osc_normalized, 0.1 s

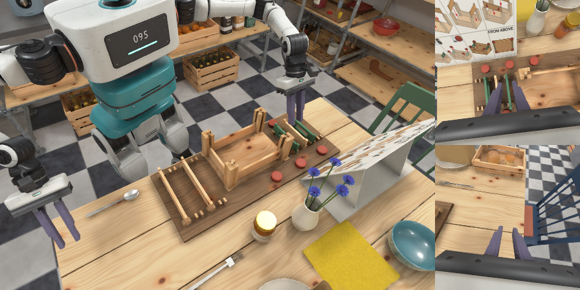R 331 -448 125, 56 -15 -82, -26 -97 0, 27. L 537 316 165, 32 -9 -94, -27 -96 0, 27. Base. Camera 774 -357 801, -43 47 -77, 73 68 1

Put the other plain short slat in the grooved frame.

[0.000, 0.000, 0.000, 0.000, 0.000, 0.000, 0.57, 0.029, 0.084, -0.088, 0.000, 0.000, 0.000, 0.57, 0.000, 0.000, 0.000]
